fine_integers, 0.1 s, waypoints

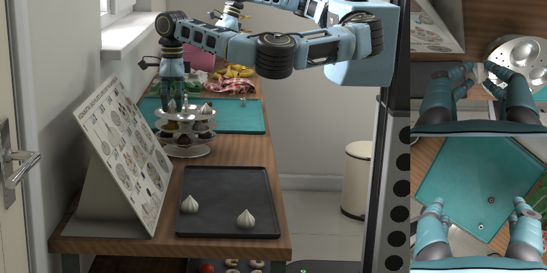R 460 -313 221, 28 20 -94, 58 -82 0, 112, tips 18 -66 131, 19 66 131, -19 66 131, -19 -66 131. L 568 230 163, -1 0 -100, 2 -100 0, 16, tips 19 16 130, 19 -16 130, -19 -15 130, -19 15 130. Base. Camera 400 1782 564, 5 -95 -30, -100 -5 1
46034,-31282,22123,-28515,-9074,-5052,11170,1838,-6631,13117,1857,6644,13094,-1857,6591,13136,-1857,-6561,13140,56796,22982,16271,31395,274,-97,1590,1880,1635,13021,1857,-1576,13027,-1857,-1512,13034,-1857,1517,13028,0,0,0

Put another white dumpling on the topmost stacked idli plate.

46035,-31268,22124,-28504,-9073,-5054,11130,1838,-6627,13120,1857,6710,13060,-1857,6497,13129,-1857,-6568,13135,58834,14955,17954,31386,59,-21,190,1862,1303,12924,1857,-1131,12881,-1857,-895,12833,-1857,1056,12875,-1,-33,-1
